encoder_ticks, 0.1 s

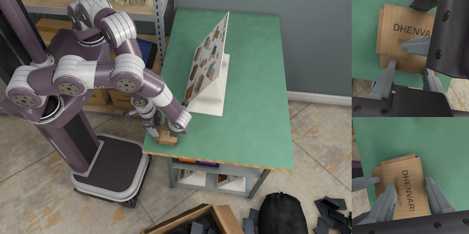R joints -15 72 3 80 35 39 70, 455 -4 41, -23 31 -92, 97 11 -21, 51. L joints -37 59 10 108 61 -9 -16, 381 -18 38, 19 3 -98, 13 -99 0, 50. Torso joints 795. Base. Camera 649 -587 1035, -17 54 -83, 96 26 -2
1883,2864,2078,2964,2443,2496,2847,51,1622,2718,2162,3272,2738,1944,1864,50,795,0,0,2048

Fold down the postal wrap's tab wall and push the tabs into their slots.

1885,2890,2062,2928,2413,2547,2892,51,1608,2699,2207,3262,2700,1935,1917,50,795,0,0,2048
